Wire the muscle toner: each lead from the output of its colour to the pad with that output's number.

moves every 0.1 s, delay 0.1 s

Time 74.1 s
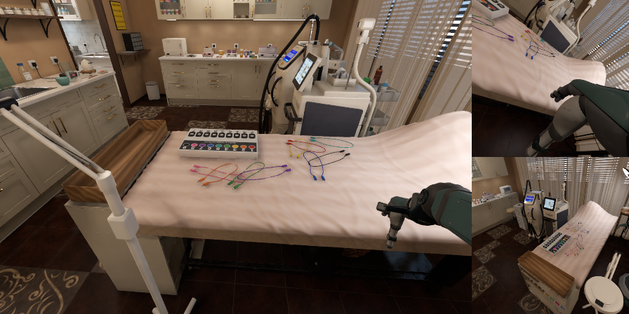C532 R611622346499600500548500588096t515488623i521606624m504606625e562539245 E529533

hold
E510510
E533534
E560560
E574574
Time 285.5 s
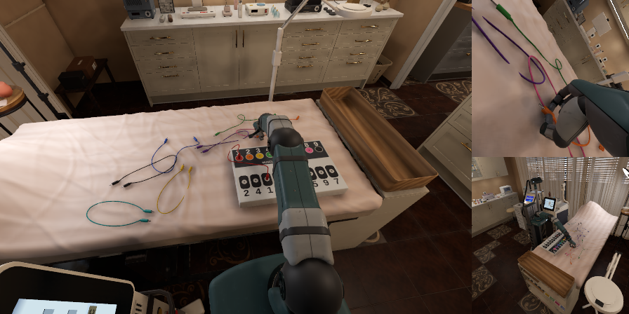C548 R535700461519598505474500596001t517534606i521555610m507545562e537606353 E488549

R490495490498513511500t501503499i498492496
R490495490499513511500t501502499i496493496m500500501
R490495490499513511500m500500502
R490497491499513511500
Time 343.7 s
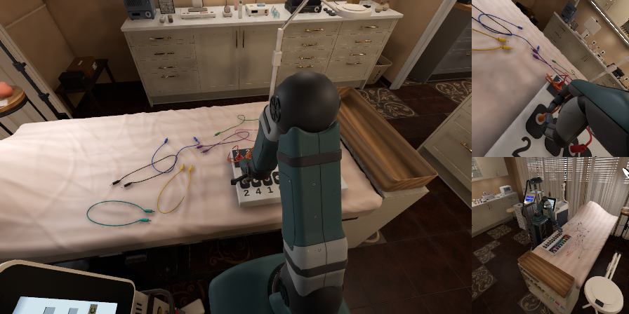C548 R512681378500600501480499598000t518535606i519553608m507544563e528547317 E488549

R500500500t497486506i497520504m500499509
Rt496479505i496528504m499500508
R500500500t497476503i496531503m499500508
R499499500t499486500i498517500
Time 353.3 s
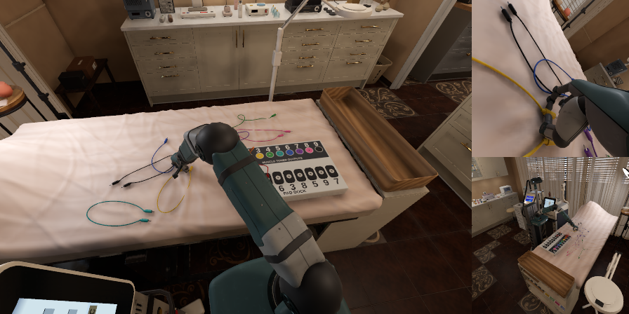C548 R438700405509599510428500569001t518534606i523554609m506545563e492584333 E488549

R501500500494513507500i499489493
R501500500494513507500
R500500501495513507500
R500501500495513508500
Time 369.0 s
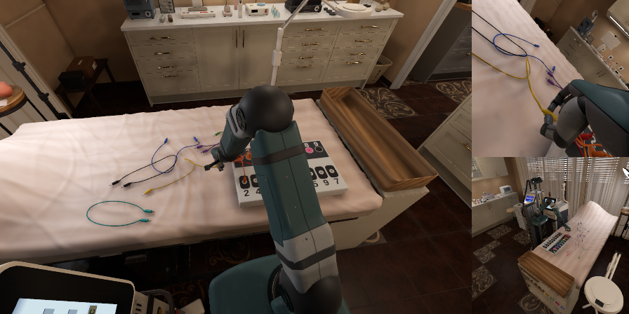C548 R483686396500600499463501593001t516534607i519554609m506545563e515559327 E488549

R501529500t499503498i503487490
R500520500
R500510500
hold
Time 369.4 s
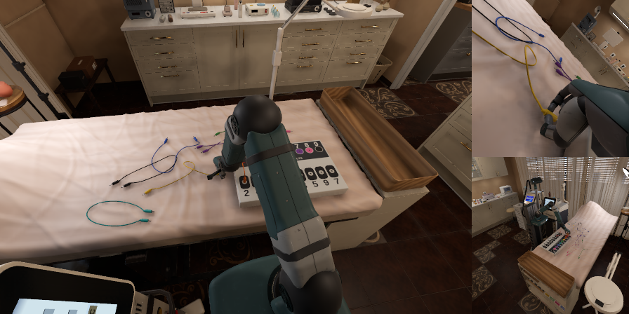C548 R484700396500600499463501593001t516533607i519554609m506545563e512568334 E488549

hold
Rt499502499i502490493
Rt500501500i501496498
Rt500499500i500501500
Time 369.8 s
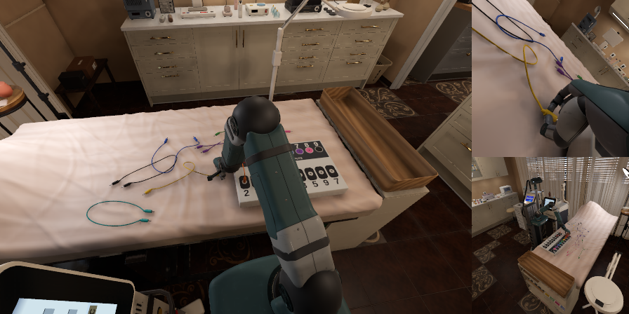C548 R484700396500600499463501593001t516533607i519554609m506545563e512568334 E488549

Rt500497500i500503500
Rt500495499i499505499
Rt499484499i497520498m500499505
Rt498479507i496526503m500498507
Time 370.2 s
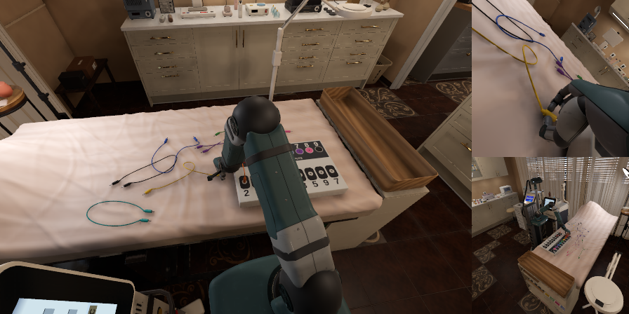C548 R484700396500600499463501593006t517530607i519557609m506545563e512568334 E488549

Rt498486504i497520504m500498508
Rt499494502i499509503m500500506
Rt500497500m500501505
hold
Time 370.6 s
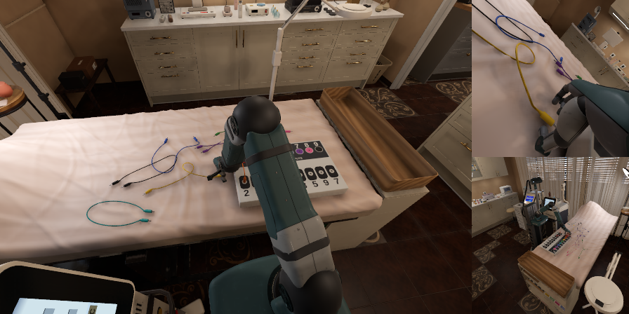C548 R484699396500600500463500593033t515513611i515581612m506542571e512568334 E488549

R500502500500500500500
hold
R500501500
R500500500
R500498500
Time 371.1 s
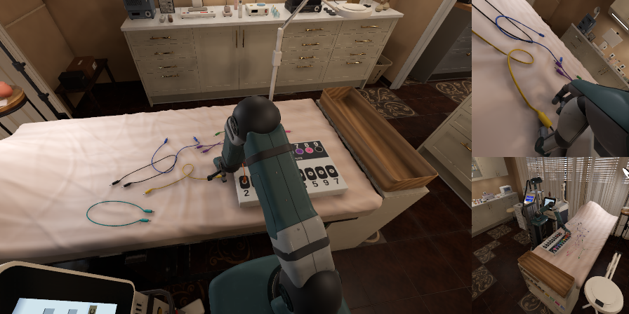C548 R484699396500600500463500593035t515512611i515581612m506544574e512568334 E488549

R501494500i499502501
R501488500t500501500i500501500
R500483500i500500499
R500479500i500499500
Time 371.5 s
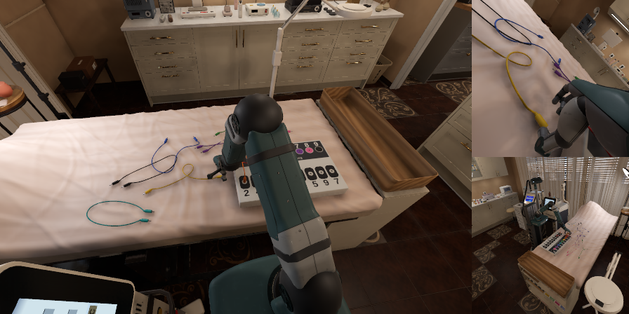C548 R484696396500600500463500593036t515512611i515582612m506544574e513566332 E488549

R498477499500501501500i500499500
R489474496499500502500
R478475492499498502500
R466484489499496502500
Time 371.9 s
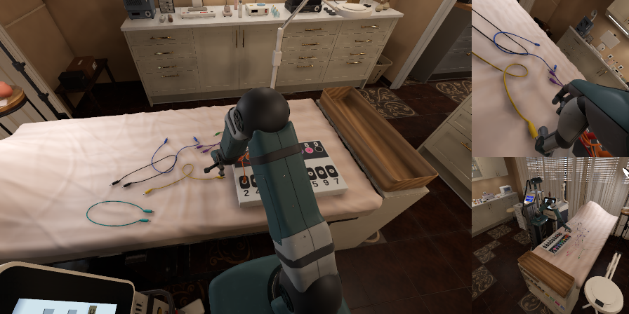C548 R479684394498600499462500593034t515513611i515581612m506544574e514558325 E488549

R457494486499495503500
R452498484499494503500
R451500483499494503500
R452500484499494503500
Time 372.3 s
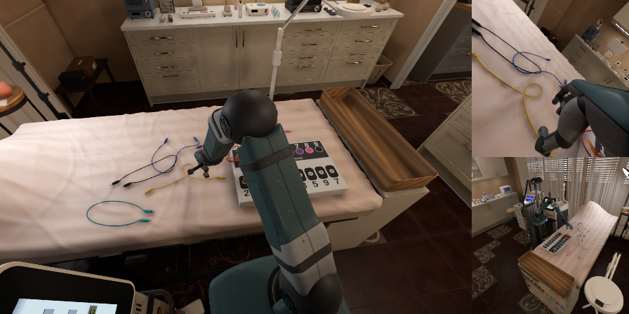C548 R462682389495600498456500590034t515513611i515581612m506544574e508558322 E488549

R452500484498494503500
R451500483498495503500
R451500483499495503500
R453500483499495503500
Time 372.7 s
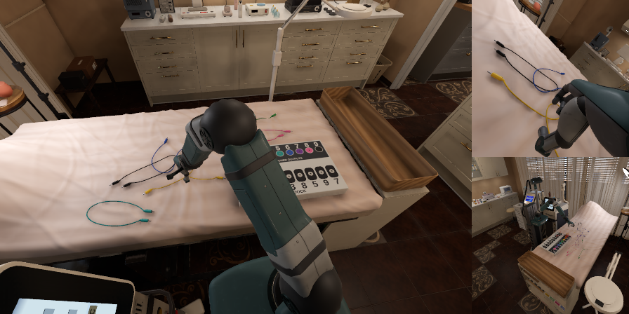C548 R442682382491599495449500586034t515513611i515581612m506544574e499560320 E488549

R452500483499495503500
R452502484498495503500
R454505484498496502500
R464513487499497502500
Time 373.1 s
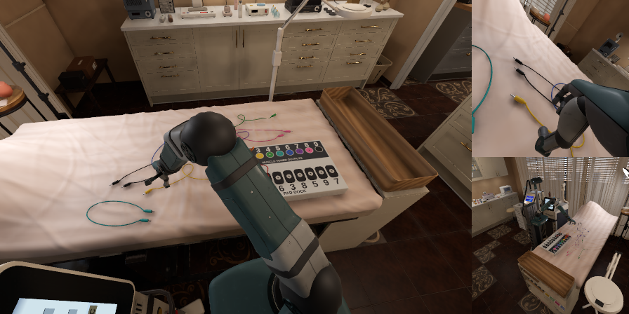C548 R419683374488599491442500581034t515513611i515581612m506544574e488567316 E488549

R474520490499498502500
R483521494
R490517496500500502500
R496510498
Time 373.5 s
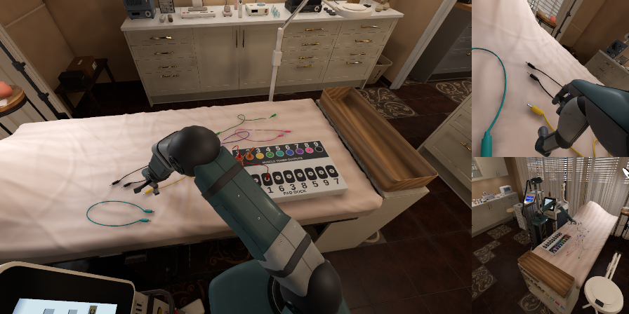C548 R411691371487599490440500580034t515513611i515581612m506544574e483573317 E488549

hold
hold
hold
Rt502511496i502489496
Ri502488496
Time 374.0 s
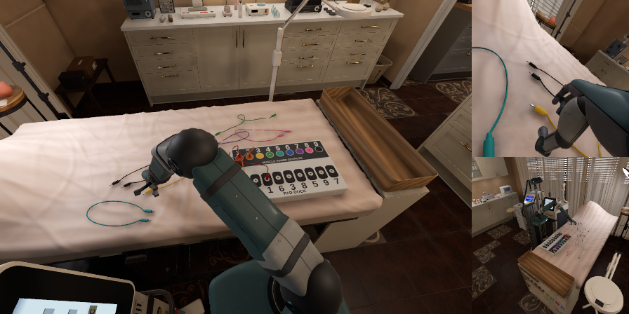C548 R410693371486598490441499580034t515513611i515581612m506544574e482575317 E488549

Rt502509496
hold
Rt500500498i501493497m500500499
Rt499498500i500499500m500500501
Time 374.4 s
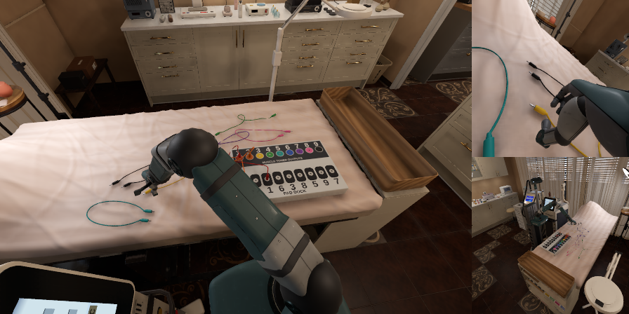C548 R410693371486598490441499580017t517524606i517568607m506544574e482575317 E488549

Rt500502500m500500501
Rt501507498i501495498m500500499
Rt501502500i500501500m500500499
Rm501500500
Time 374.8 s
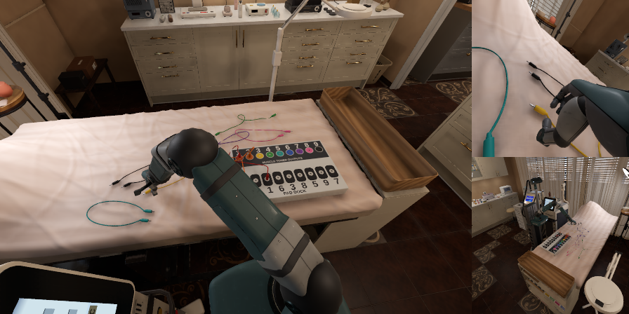C548 R410693371486598490441499580012t517527605i518565606m506543574e482575317 E488549

R497503501m500500501
R492508502
R490513503499499499500
R491514503
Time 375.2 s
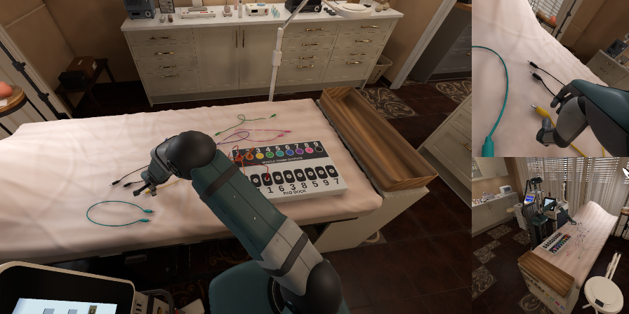C548 R408696372486599490440500580016t517525606i517568608m506543574e480579318 E488549

R495513501
R498511500
R500507500
hold
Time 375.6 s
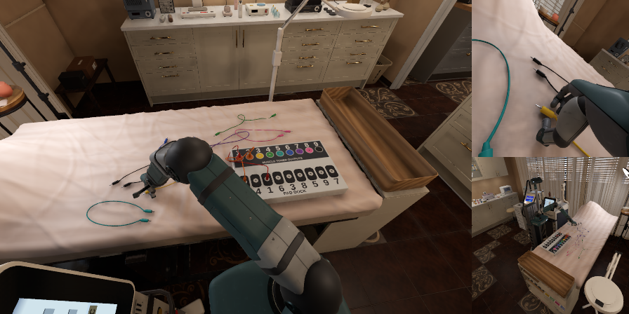C548 R406701372487599489440501580016t517525606i517568608m506543574e478583319 E488549

hold
hold
R500500500t500505500i500495500
hold
Ri500495500
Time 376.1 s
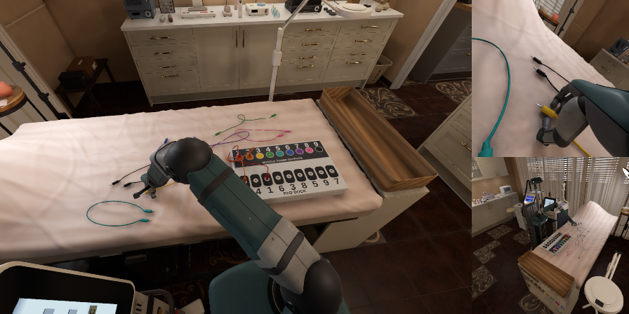C548 R406701372487599489440500580013t518527606i517566608m506543574e478583319 E488549

Ri501495500
Rt500501500i501495500
Rt500497500i501495500
Ri501495500
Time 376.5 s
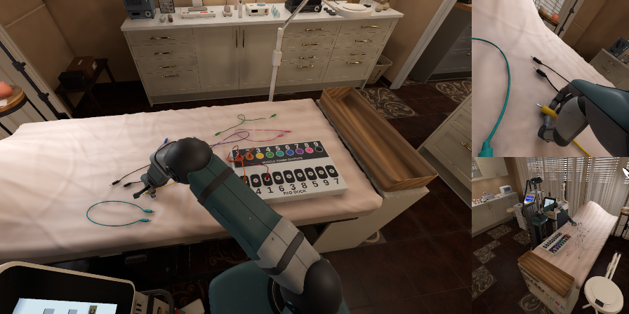C548 R406701372487599489440500580006t518530606i518560608m506543574e478583319 E488549

Ri500495500
Ri500495500
Ri500495500
Rt500501499i500499499
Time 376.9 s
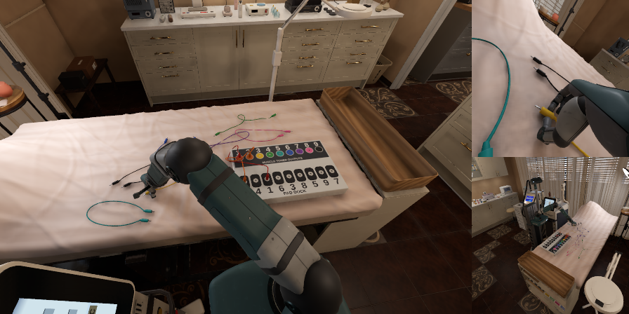C548 R406701372487599489440500580007t517527606i519555608m506543574e478583319 E488549

Rt500506498i501496497m500500498
Rt500509497i501494496m500500497
Rt501509497i502493496m500500497
Rt501507498i502492496m500500497
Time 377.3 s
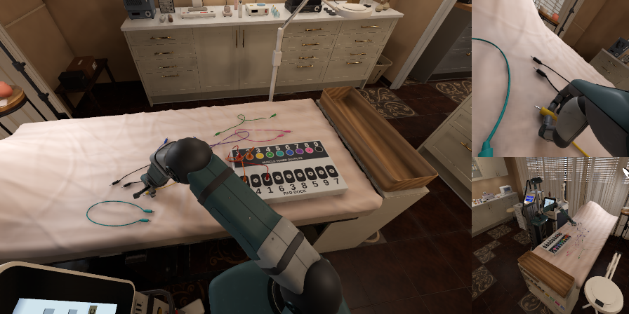C548 R406701372487599489440500580001t518532606i519554607m506543572e478583319 E488549

Ri502490495m500500497
Rm500500497
Ri499491495m500500497
hold
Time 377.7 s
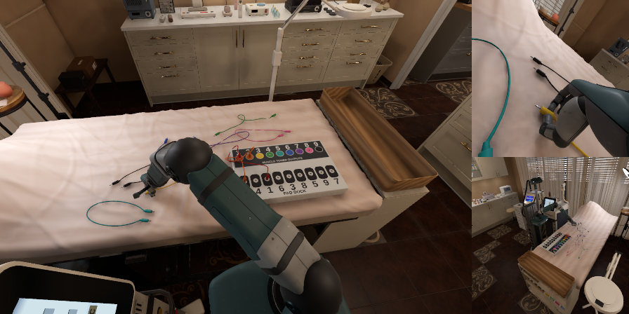C548 R406700372486599489440500580000t518533607i519554608m506544568e478583319 E488549

Rt500505496m500500497
hold
R500496500t501511493i504485490m500501498
R500489500t502518488i505479483m500501498
R500478500501499500500t502519487i505478482
